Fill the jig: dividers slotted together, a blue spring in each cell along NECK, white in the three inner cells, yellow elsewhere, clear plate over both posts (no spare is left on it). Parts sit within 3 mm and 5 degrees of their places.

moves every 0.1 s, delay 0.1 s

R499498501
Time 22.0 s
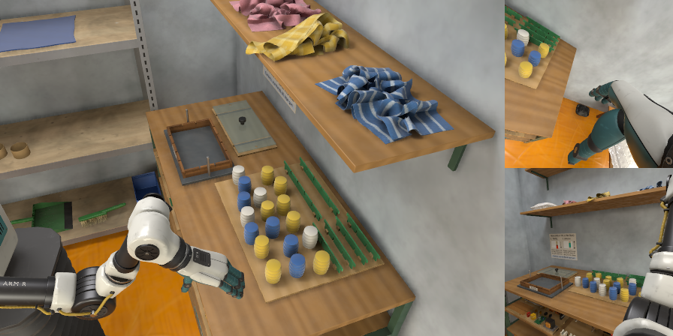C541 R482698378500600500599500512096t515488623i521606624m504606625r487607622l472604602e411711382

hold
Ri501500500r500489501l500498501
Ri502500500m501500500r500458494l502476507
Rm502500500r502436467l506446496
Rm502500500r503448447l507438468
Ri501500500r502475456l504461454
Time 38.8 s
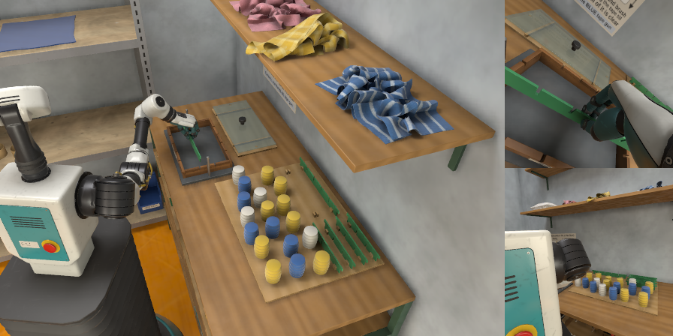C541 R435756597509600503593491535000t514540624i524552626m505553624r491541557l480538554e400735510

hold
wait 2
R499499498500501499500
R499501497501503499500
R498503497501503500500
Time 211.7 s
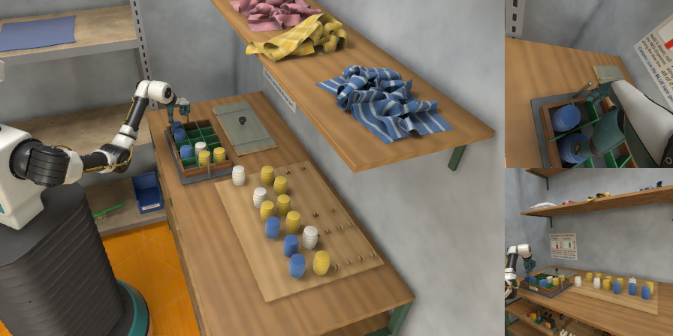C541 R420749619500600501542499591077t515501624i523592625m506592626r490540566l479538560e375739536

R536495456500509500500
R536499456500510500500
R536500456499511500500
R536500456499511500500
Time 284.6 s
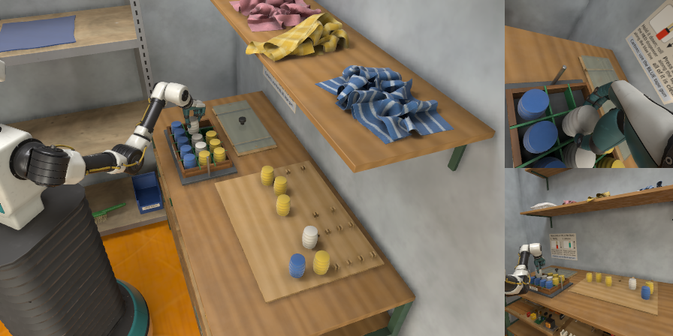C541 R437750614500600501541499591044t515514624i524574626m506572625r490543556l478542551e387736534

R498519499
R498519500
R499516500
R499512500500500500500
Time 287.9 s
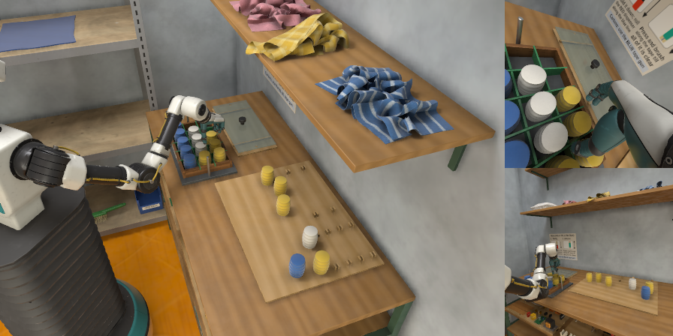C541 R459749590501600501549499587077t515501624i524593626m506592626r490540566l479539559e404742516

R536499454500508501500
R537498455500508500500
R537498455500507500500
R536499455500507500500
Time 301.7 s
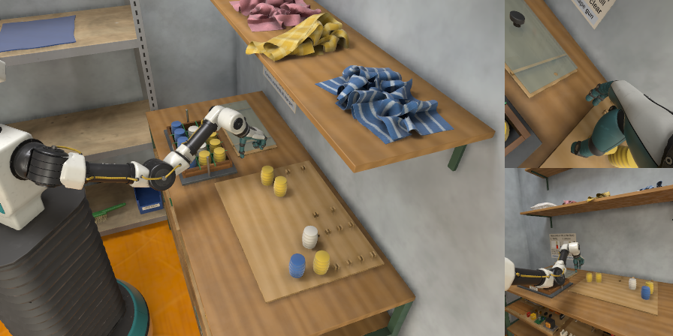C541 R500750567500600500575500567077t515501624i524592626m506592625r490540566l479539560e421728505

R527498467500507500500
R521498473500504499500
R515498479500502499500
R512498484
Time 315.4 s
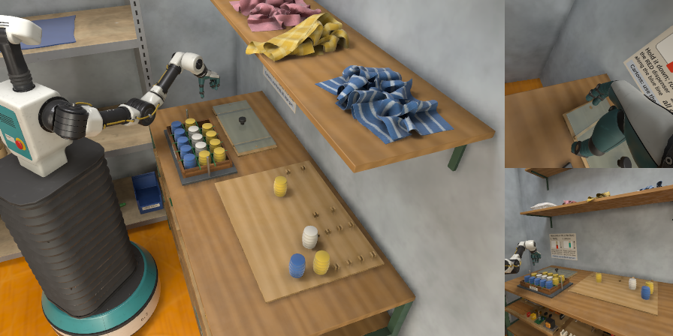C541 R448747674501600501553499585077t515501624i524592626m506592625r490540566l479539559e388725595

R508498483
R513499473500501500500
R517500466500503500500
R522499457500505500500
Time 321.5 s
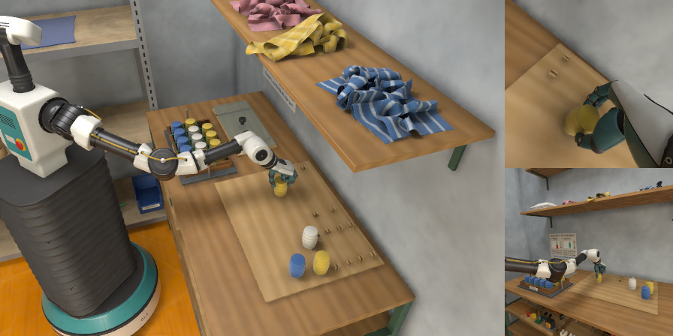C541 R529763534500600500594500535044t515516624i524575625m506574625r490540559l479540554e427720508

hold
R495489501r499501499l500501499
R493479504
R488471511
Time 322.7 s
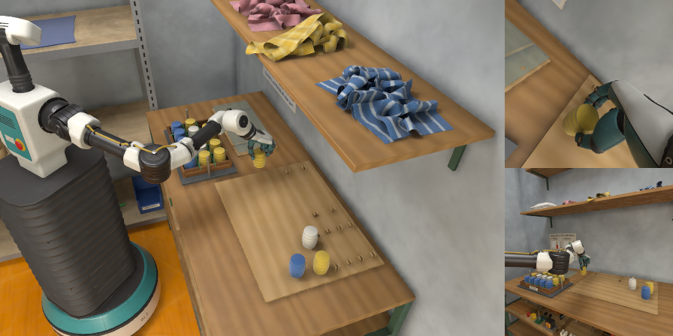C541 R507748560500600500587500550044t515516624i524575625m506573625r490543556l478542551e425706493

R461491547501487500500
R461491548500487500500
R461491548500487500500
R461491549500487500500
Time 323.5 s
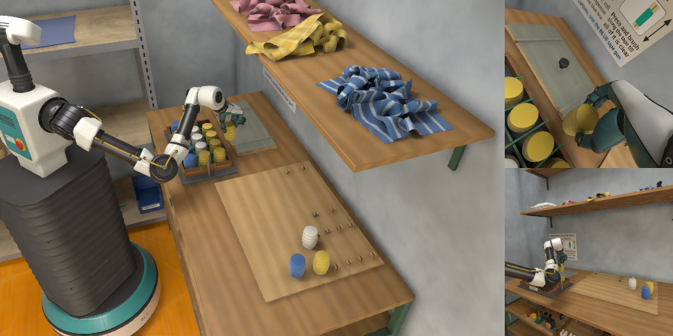C541 R476742597500600500564499577044t515516624i524575625m506573625r490543556l478542551e421736523

R461491548500487500500
R462491547499488500500
R462493547499489500500
R464499543500492500500
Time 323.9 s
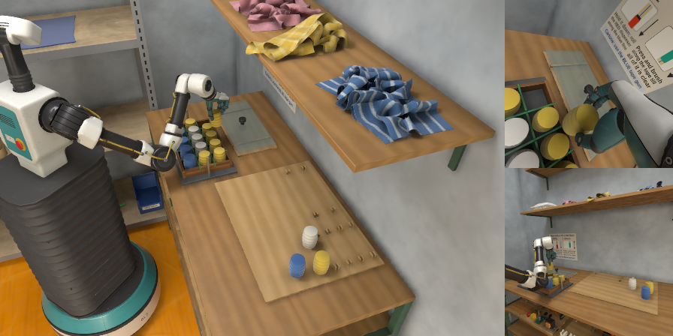C541 R462739614500600501551499586044t515516624i524575625m506573625r490543556l478542551e413744549

R468504538500495500500
R476511528
R483515519500499500500
R490517510
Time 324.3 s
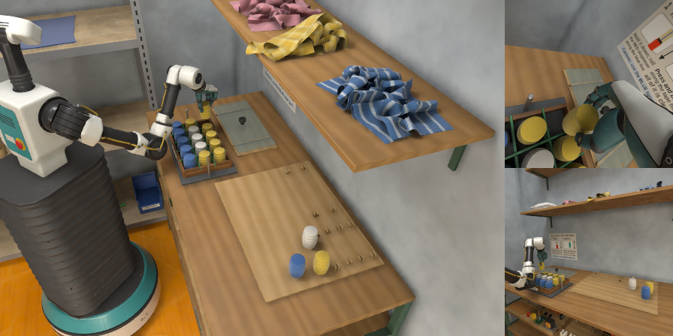C541 R448740631500600500542500591044t515516624i524575625m506573625r490543556l478542551e400746567

R495515504
R498508501
hold
R498498500
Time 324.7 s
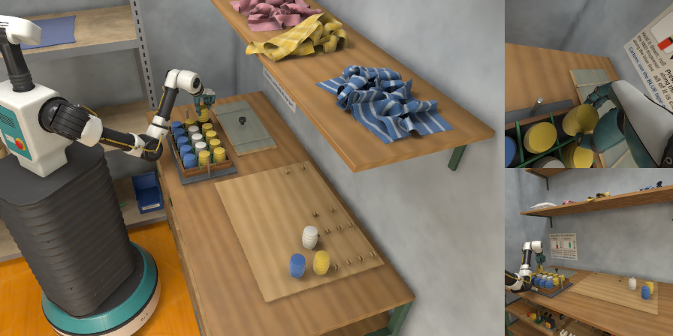C541 R446747634500600500541500591044t515516624i524575625m506573625r490543556l478542551e396749567

hold
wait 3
R500499500
hold
hold
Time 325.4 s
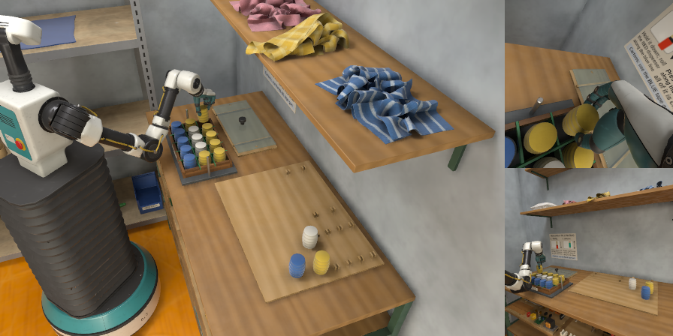C541 R446747634500600500541500591044t515516624i524575625m506573625r490543556l478542551e396750567

hold
R500502498502500502500
R501507497503500504500
R501513497503500503500
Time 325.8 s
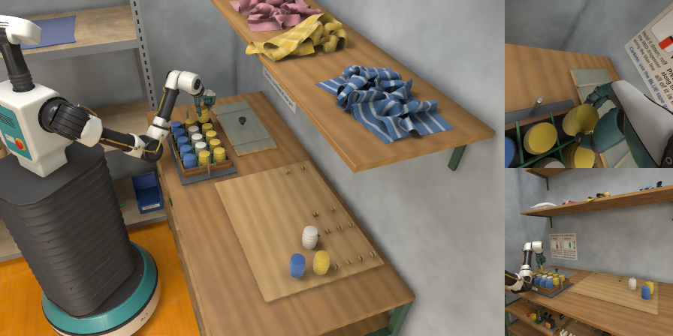C541 R446748634498600501541500591044t515516624i524575625m506573625r490543556l478542551e397750567

R500517498
R499520500
R498520500
R498516500
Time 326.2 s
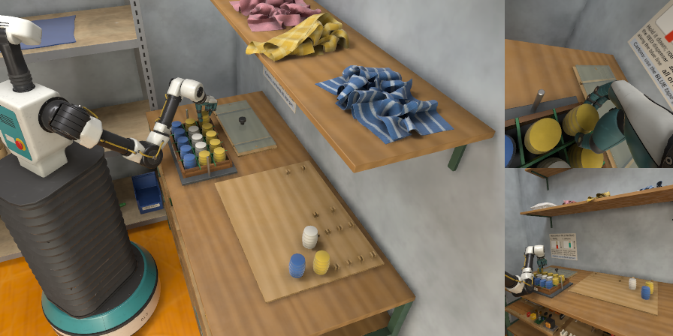C541 R447756633496600503541499591044t515516624i524575625m506573625r490543556l478542551e397753562

R499512499
R499508500
R499506500
hold
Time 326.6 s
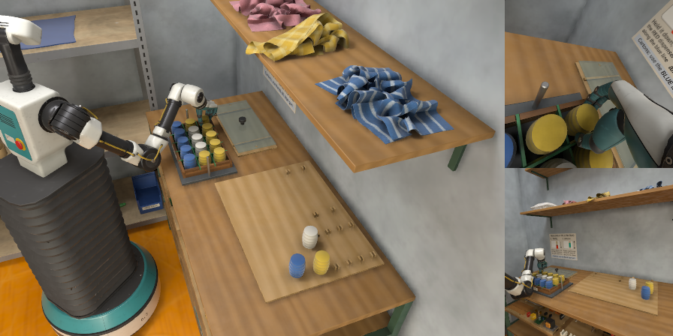C541 R447761633496600503541499591044t515516624i524575625m506573625r490543556l478542551e395755559

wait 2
Rt500508499i500496499m500497499
Rt501500500i500499500m500499500
Rt500498500i500502500m500502500
Rt500496500i500504500m500504500
Rt500491500i500511500m500513500r500499502l500499501
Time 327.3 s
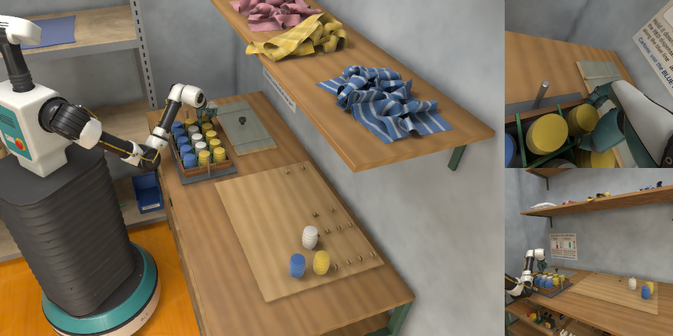C541 R447761634496600503541499591047t515514624i524577625m506574625r490543556l478542551e395755559

Rt500490500i500511500m500513500r500500504l500499504
Rt500494500i500507500r500499503l500499503
Rt500499500m500503500r500498506l501499505
R499494499r500498505l501499504
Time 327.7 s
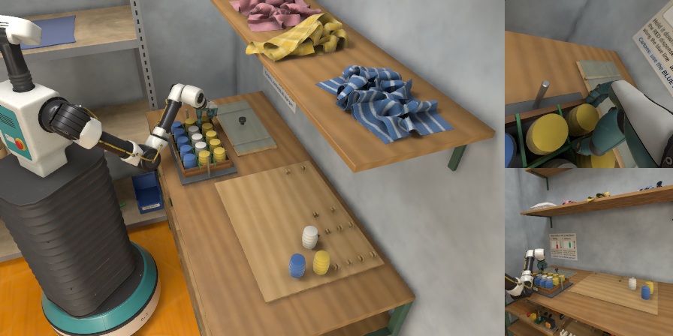C541 R447762634496600503541499591068t515505624i524588626m506587625r490542559l478540554e395755559

R499485499r500500504l501499504
R503476501r500500502
R511471503r500500502
R525474506499503500500l500500501
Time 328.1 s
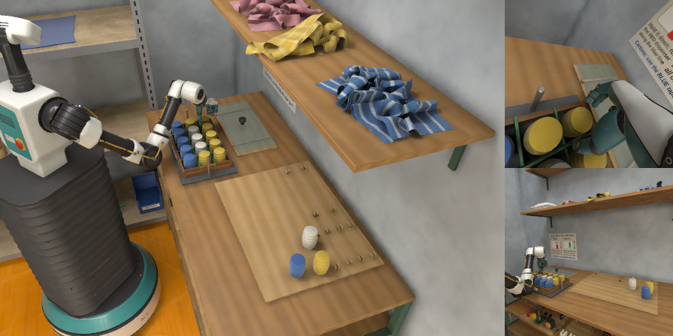C541 R448756634497600503541498591067t515506624i524587626m506587625r490541564l479539559e396753561

R540482510499507499500
R549493512499510498500
R553501513499512498500
R551505512499512498500
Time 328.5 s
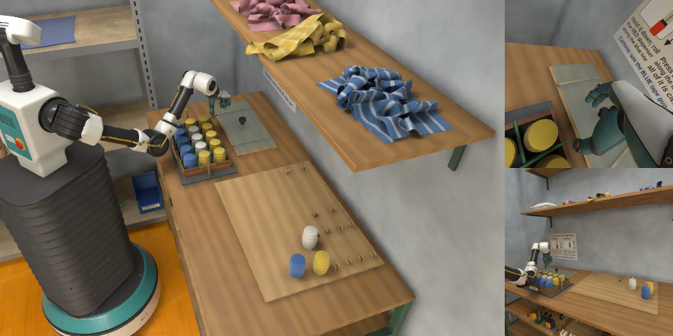C541 R464751638497600502550500587067t515506624i524587626m506587625r490541566l479539560e403743568

R545506511499511498500
R538506509499509497500
R530505508499507497500
R523503506
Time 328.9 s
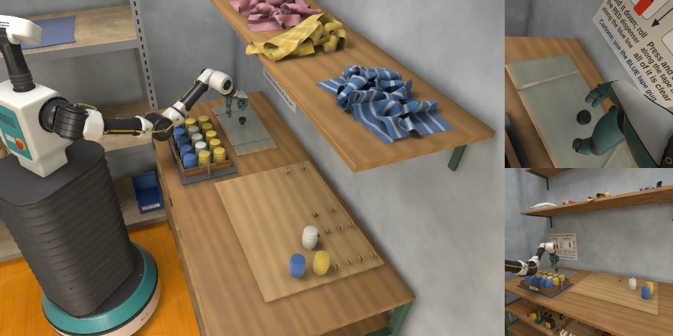C541 R481753642498600500561501580066t515506624i524587626m506587625r490541566l479539560e408729576

R517502504500502499500
R511501502
hold
hold
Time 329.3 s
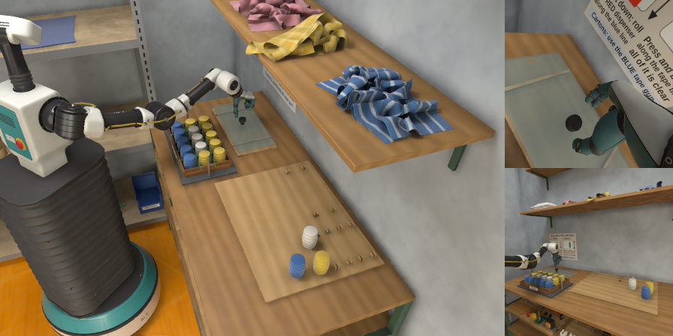C541 R489755645499600500564501577066t515506624i524587626m506587625r490541566l479539560e410719580

hold
hold
hold
R498508500t500505500i500495500m500495500
R498518501
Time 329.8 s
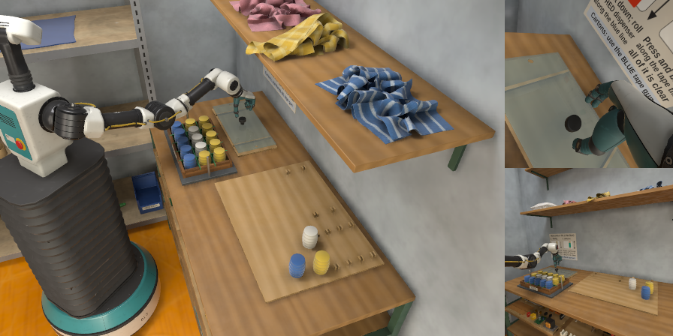C541 R489755645500600500564500577066t515506624i524587626m506587625r490541566l479539560e410719580

R498522501m501495500
R498518500t500504500i500495500m501495500
R498514499t500504500i500495500m500495500
R498510499t500504500i500495500m500495500
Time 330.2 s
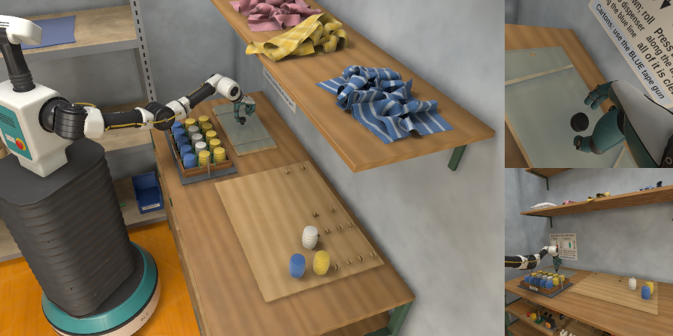C541 R489763645500600500564500577056t515511624i524582626m507581625r490541566l479539560e410720580

R498505500t500504500i500495500m500495500
Rt500504500i500495500m500495500
Rt500504500i500495500m500495500
Rt500504500i500494500m500495500
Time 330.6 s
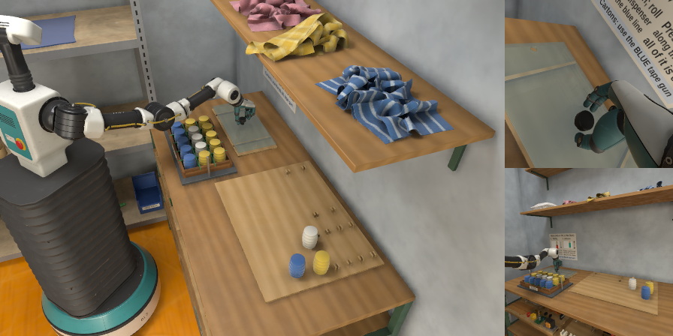C541 R489767645500600500564500577045t515516624i524575626m506575625r490541566l479539560e410720580

Rt500504500i500494500m500495500
Rt500505500i500494500m500495500
Rt500505500i500494500m500495500
Rt500499500i500494500m500495500
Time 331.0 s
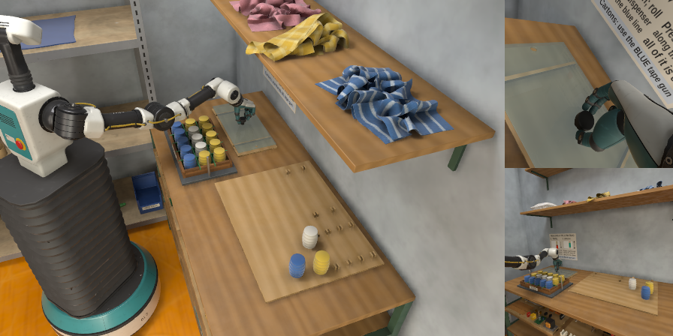C541 R489766645500600500564500577034t515520625i524568626m506569625r490541566l479539560e410720580

Rt500499500i500494500m500495500
Ri500499500m500495500
Rm500495500
R497498498t500504499i499497499m500499499
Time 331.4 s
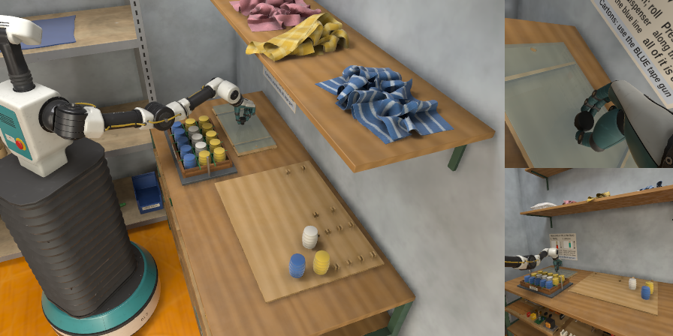C541 R489766645500600500564500577030t515519625i524564626m506563626r490541566l479539560e410720580

Rt501517497i498490497m500494497r500500499l500500499
Rt502528492i498485495m499489494r500500497l501500497
Rt502528492i498484495m499487494
Ri498484495r500500497
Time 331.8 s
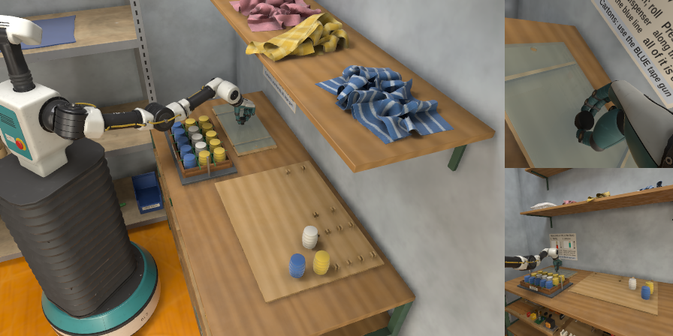C541 R489767645500600500564500577026t515522624i524563626m506562625r490541564l479539558e409720580

Rr500500497l501500498
R497497499t503530490i496482493m499486493l501500498
Rt503534488i496480492m499485493r500500497l500500498
Rt504536486i496479491m500483492r500500497l500500498
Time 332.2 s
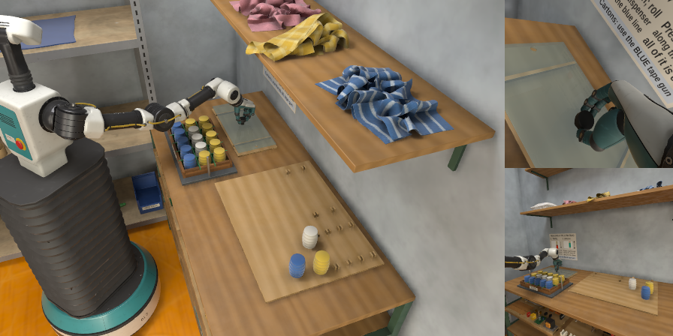C541 R489766645500600500564500577025t515523624i524563626m505561625r490540561l479539555e409721580

Rl500500498
Ri496479492r500501497l500501498
Rm498484492l500501498
Ri497482494m498487494l501498501
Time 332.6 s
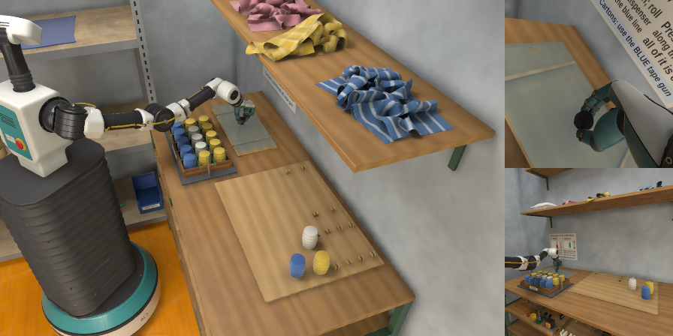C541 R489766645500600500564500577025t515522624i524563626m508561625r490541558l479540553e409721579

hold
Rt504536487
Ri497481493l501500501
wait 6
R498489499
R498480499
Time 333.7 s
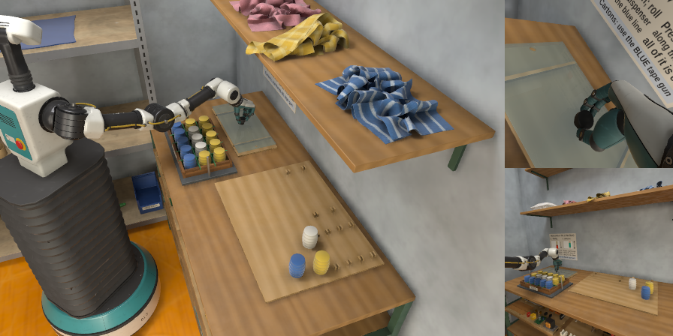C541 R489766645500600500564500577025t515523624i526563626m507561625r491541557l480538554e409721579

R498468499
R496460497
R490456492
R484457485
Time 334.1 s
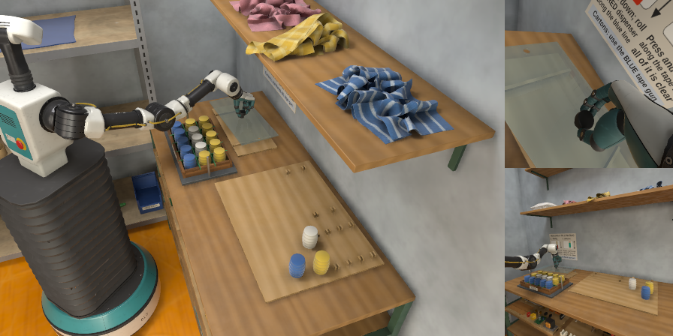C541 R488755645500600500564500577025t514524624i526563626m507562625r491541557l480538554e410720579

R477466478
R471475473
R465483469
R462488465
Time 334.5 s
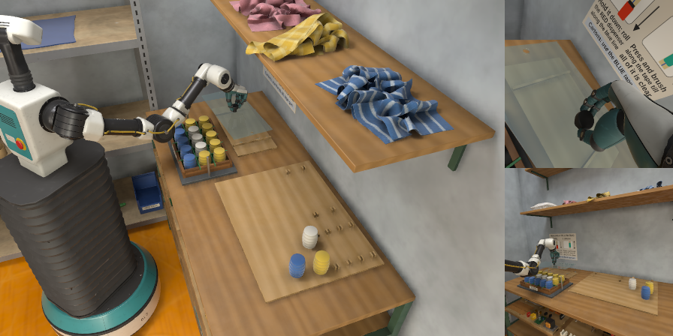C541 R481744637501600500564499577025t514524624i526563626m507562625r491541557l480538554e409730573

R459491462
R458493461500501501500
R458493461
R458493461
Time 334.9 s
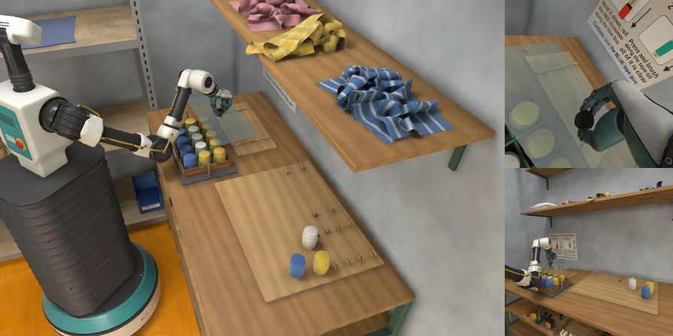C541 R464741621501600501564499576025t514524624i526563626m507563625r491541557l480538554e408743560

R459493463
R464495467
R469497472
R475498478499500501500
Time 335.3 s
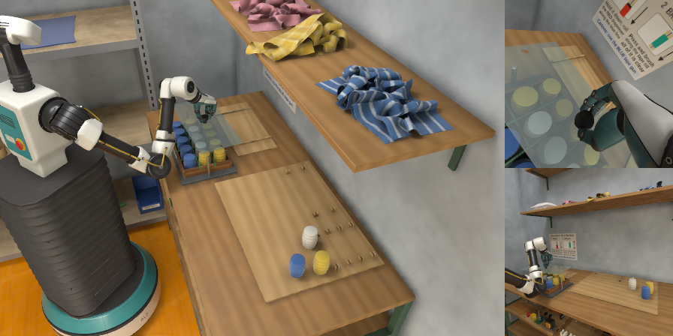C541 R450739607501600501565499576025t513524624i526563626m507563625r491541557l480538554e409750542

R481499483
R486501488
R490502492
R494500496
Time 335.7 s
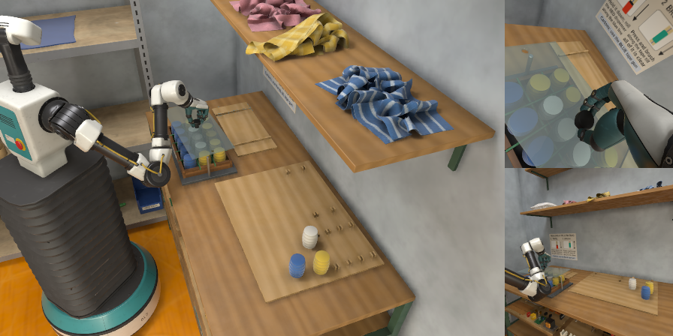C541 R443740600500600500565500576025t513524624i526563626m507563625r491541557l480538554e411750529

hold
hold
hold
hold
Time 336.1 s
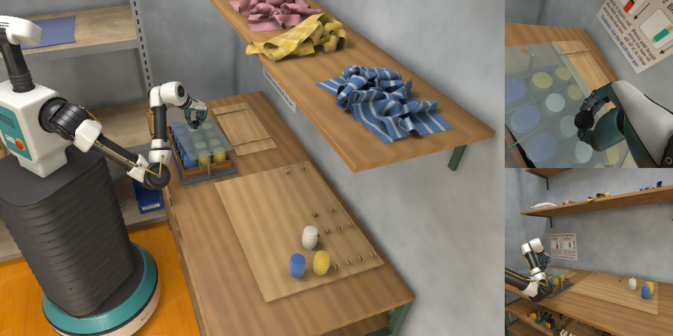C541 R442741599500600500565500576025t513524624i526563626m507563625r491541557l480538554e411749526

hold
R498497501
hold
hold
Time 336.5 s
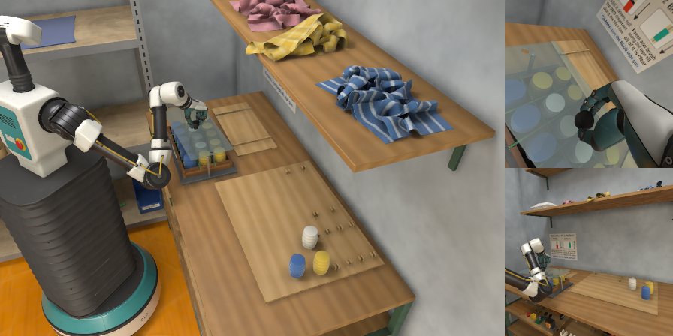C541 R442741599500600500565500576025t513524624i526563626m507563625r491541557l480538554e411749526

R499497501
hold
hold
R498499499501504499500
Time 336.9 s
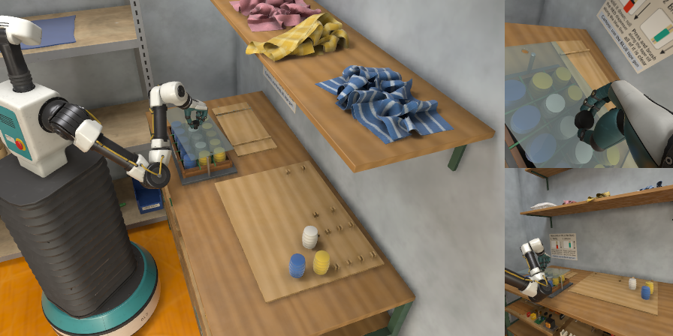C541 R442741600500600500565500576025t513524624i526563626m507563625r491541557l480538554e411750527

R498500499502510498500
R498502499502509498500
R498503500
R499504500
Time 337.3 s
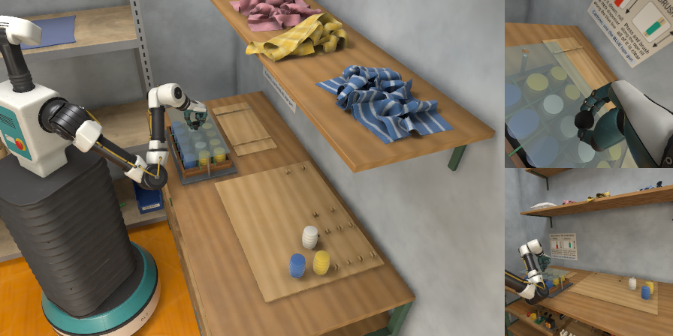C541 R443742599502600502572497570025t513524624i526563626m507563625r491541557l480538554e408753530

R499503500
R498503500
R498503500
R498503501
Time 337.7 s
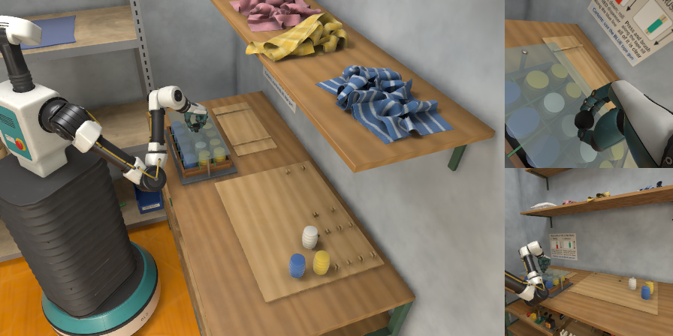C541 R443745599502600502572497570025t513524624i526563626m507563625r491541557l480538554e406754528

R498503501
R498503501
R498503500
R498503500
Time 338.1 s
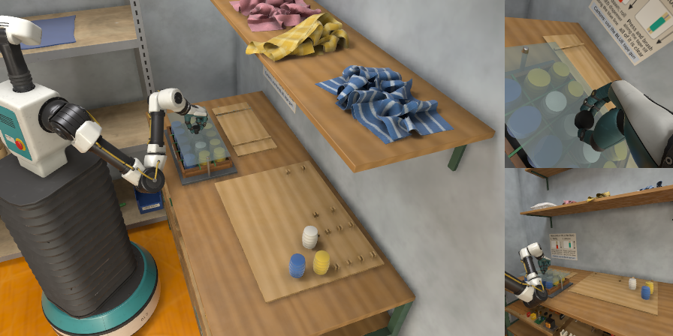C541 R443747599502600502572497570025t513524624i526563626m507563625r491541557l480538554e405755527

R498503500
R499503501
R499502500
hold
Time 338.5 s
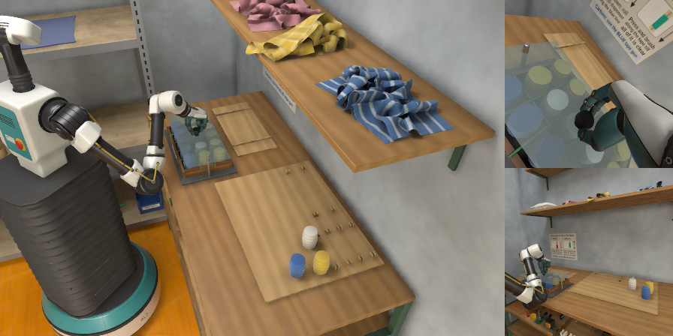C541 R443750599502600502572497570025t513524624i526563626m507563625r491541557l480538554e404756526

R498497500
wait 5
R498498500t504529491i496485495m499488495l500500501
Rt502511498i499494499m500495499l500500501
Rt500499500i500501500m500501500l501500500
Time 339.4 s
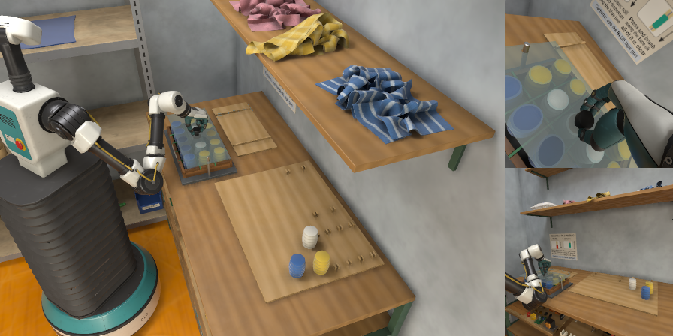C541 R443750599502600502572497570025t513524624i526563626m507563625r491541557l480538554e403757526

Rt500497500i500503500m500503500l501500500
Rt500496499i500505499m500504499
Rt501487500i500516499m500516499r500499504l500500501
Rt502478500i499526499m500526499l500500502
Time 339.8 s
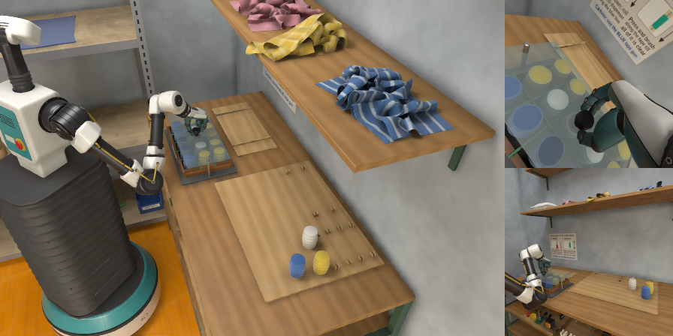C541 R443750599502600502572497570033t513520624i526568626m507567625r491541557l480538554e403756526

Rt501484500i498521499m499522499l500501504
Rt501492500i498511500m499512500r499500505
Ri499502500l500501503
R499498501t500501500r500500504
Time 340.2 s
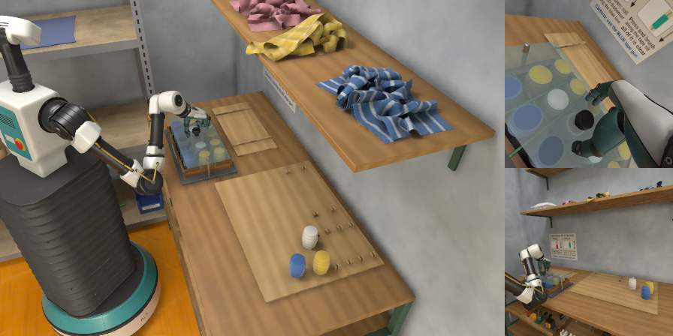C541 R442750599502600502572497570074t515502624i524591625m506591625r490540563l479539558e404756526

R499491501t500501500m500499500r500500502l500500501
R499481500
R498469500500498500500r500500501
R498462501500495500500
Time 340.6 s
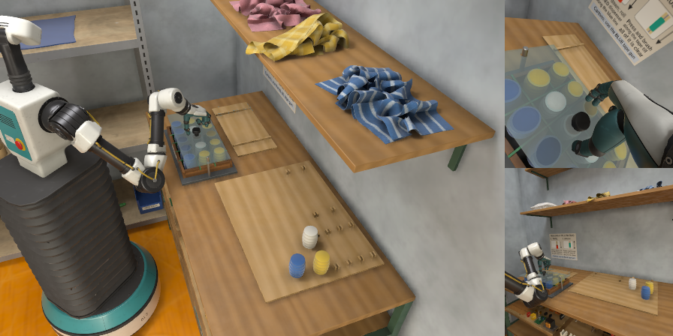C541 R443745599502600502571497570073t515503624i524591626m506590625r490540565l479539559e405755527

R499454501500490500500
R499451501500485500500
R498451500500482500500
R498454500500482500500
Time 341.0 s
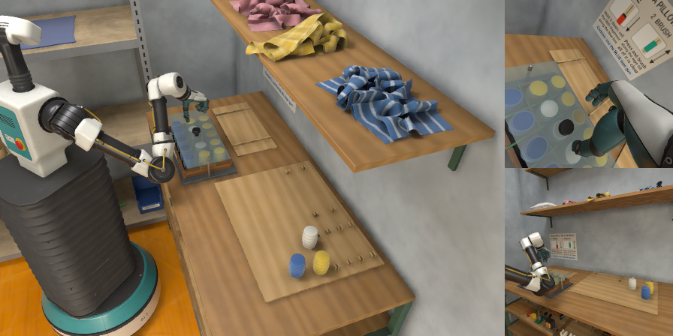C541 R443728599502600502560497580073t515503624i524591626m506590625r490540566l479539559e417743528

R498461500500486500500
R498469501501490500500
R498481502
R499491501500498500500
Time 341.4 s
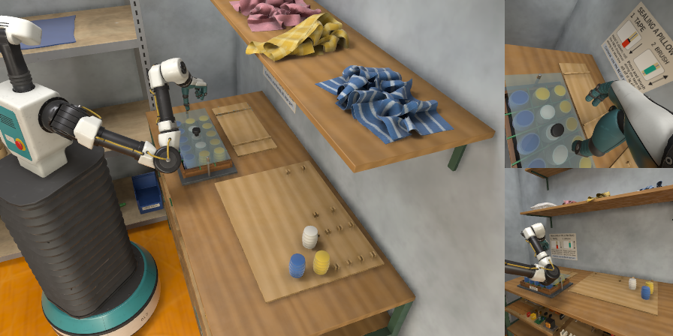C541 R443714599502600503545497589073t515503624i524591626m506590625r490540566l479539559e425730527

hold
hold
R498498501
hold
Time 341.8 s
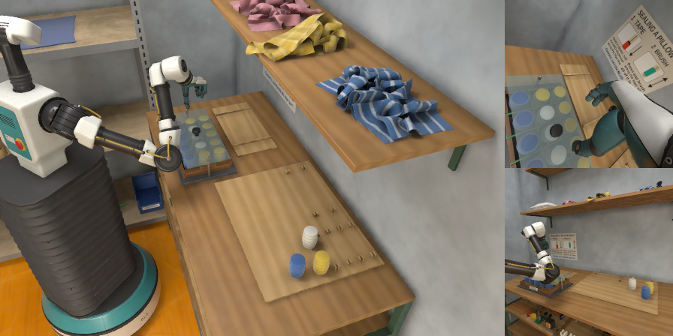C541 R443714599501600502544497590073t515503624i524591626m506590625r490540566l479539559e425729528

hold
hold
hold
hold
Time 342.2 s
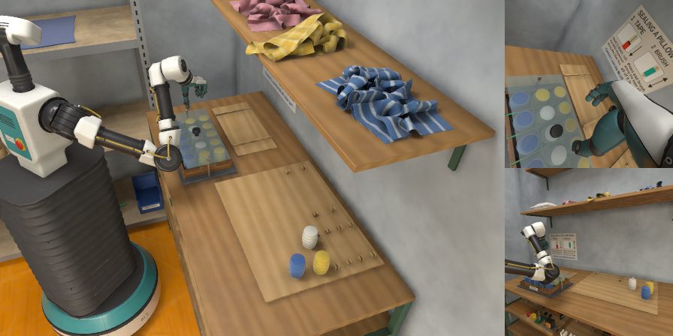C541 R443714599501600502544497590073t515503624i524591626m506590625r490540566l479539559e425730528

hold
hold
hold
hold
